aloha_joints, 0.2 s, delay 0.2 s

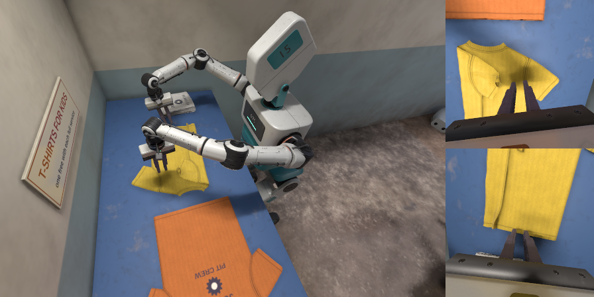R joints 117 35 -119 71 -59 95 -56, 510 -267 71, -19 2 -98, 98 -7 -20, 20. L joints 109 2 -108 46 116 -89 -40, 590 45 81, 2 -3 -100, 99 16 2, 20. Torso joints 206. Base. Camera 564 619 858, -27 -60 -76, -94 33 8
[1.896, 0.040, -1.884, 0.800, 2.019, -1.558, -0.701, 0.16, 2.037, 0.608, -2.080, 1.240, -1.027, 1.652, -0.985, 0.15, 0.206, 0.000, 0.000, 0.000]

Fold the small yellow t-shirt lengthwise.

[1.889, 0.086, -1.873, 0.833, 1.999, -1.455, -0.562, 0.19, 2.011, 0.573, -2.070, 1.155, -1.058, 1.626, -1.026, 0.19, 0.206, 0.000, 0.000, 0.000]
